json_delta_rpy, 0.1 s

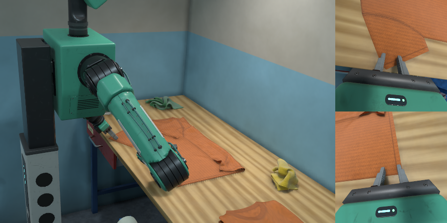R 396 -245 817, 68 0 -73, 1 -100 1, 35. L 292 249 817, 65 -1 -76, 0 -100 1, 34. Base. Camera -333 -1460 1696, 45 81 -37, 89 -46 6

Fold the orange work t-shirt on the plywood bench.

{"right": {"grip": 0.29}}
